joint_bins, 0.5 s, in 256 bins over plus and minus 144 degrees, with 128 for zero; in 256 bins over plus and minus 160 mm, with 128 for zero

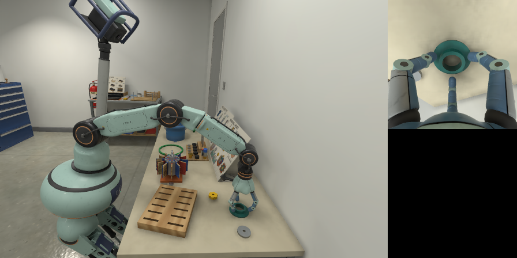R joints 13 57 54 3 59 -45, 628 -148 31, 1 1 -100, 86 51 1, 68, tips 0 -42 146, 36 21 146, -36 21 146. Torso joints 247. Base. Camera 352 -807 612, 7 94 -33, 100 -6 5

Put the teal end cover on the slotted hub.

128 129 128 128 127 128 92 128 134 128 124 126 128 132 126 128 128 128 128 128
